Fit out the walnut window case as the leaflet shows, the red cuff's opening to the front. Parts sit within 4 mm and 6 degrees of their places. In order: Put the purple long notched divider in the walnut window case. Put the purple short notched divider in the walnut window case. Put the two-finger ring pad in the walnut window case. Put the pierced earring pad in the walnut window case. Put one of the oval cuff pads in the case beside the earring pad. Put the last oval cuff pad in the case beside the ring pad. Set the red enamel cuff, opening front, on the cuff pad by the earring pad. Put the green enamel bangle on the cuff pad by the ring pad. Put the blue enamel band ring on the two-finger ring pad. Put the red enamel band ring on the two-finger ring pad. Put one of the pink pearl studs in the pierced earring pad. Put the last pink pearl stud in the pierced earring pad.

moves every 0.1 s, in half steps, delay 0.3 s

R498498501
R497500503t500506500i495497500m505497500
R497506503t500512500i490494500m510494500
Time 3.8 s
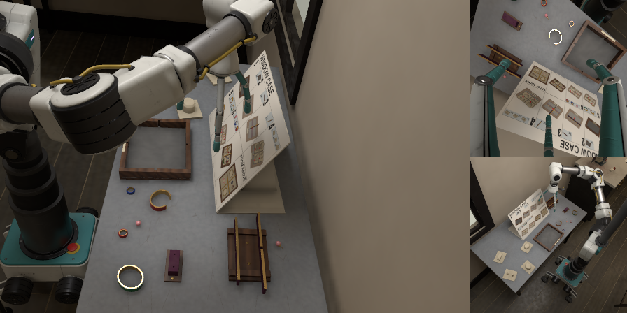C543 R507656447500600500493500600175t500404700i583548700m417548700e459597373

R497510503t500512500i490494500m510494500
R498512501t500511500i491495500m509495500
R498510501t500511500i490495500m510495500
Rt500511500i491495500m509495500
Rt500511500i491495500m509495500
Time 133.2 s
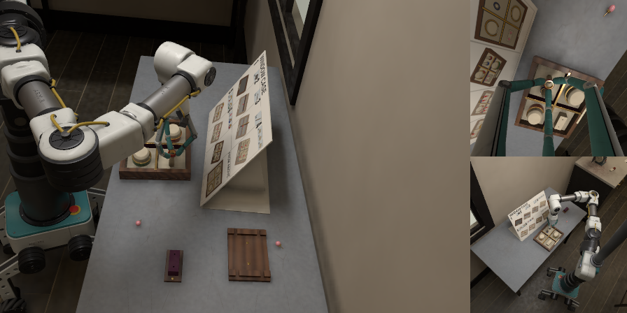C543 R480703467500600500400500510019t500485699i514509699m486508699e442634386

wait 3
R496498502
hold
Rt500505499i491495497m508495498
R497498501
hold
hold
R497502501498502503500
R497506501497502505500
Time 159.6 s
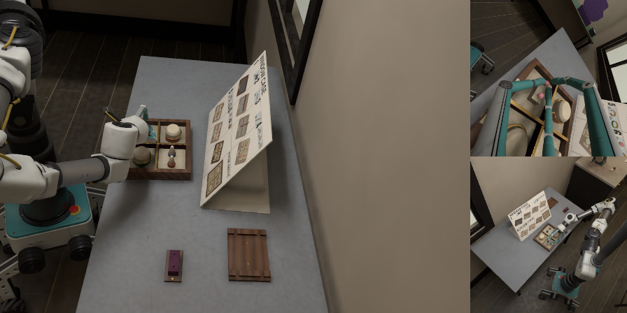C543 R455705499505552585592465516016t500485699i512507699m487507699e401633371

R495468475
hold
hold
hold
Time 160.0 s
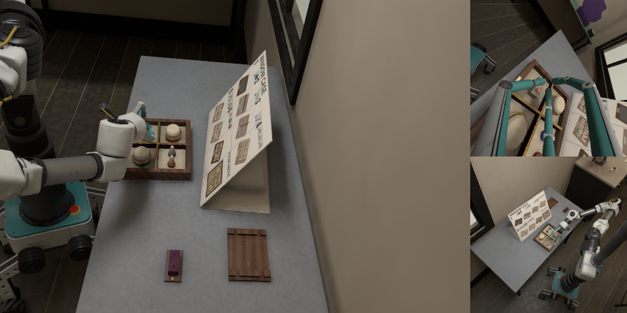C543 R455699493506552585592465515016t500485699i513507699m487507699e392630371

hold
R503492492496496499500t500494500i506503500m495503500e496504499
R508484481491492499500t500488500i510506500m490506500
R519470460483484496500t500484500i514508500m486508500
R527460441477476495500t500483500i515509500m485509500
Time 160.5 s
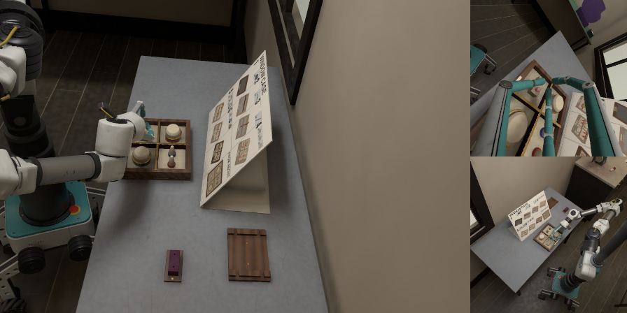C543 R455698492505552585592465516020t500484699i514508699m486508699e391629371

R532448425472468491500t500483500i515509500m485509500
R535442418468466491500t500484500i515509500m485509500e523490501
R537440414466466490500t500484500i515509500m485509500e532496502
R537440414464466489500t500484500i515509500m485509500e541502503
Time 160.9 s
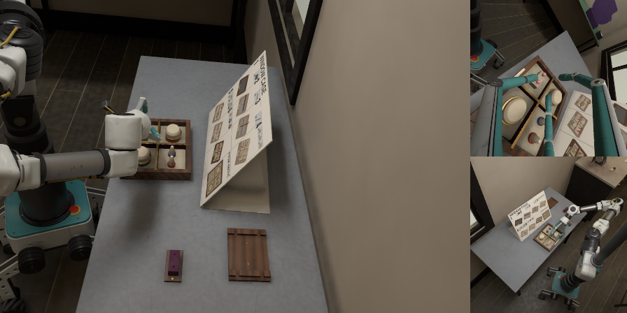C543 R458693483497561579589465530063t500462699i532519699m468519700e392627371

R536442416466466490500t500483500i515509500m485509500
R532444423467470488500
R524454437475476491500
R515466455481482492500i502501500
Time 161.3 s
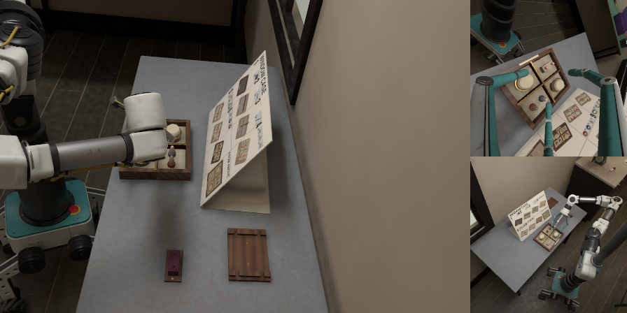C543 R464684466487577563577468555113t500437699i554532699m446532700e398626371

R506480476
R502490489
hold
hold
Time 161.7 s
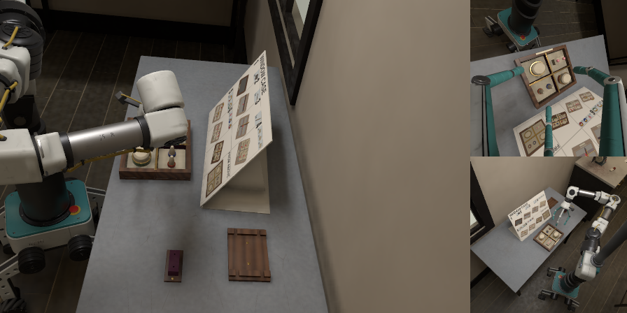C543 R467679458485583554570471565119t500434699i557533699m443533700e403626372

hold
hold
hold
hold
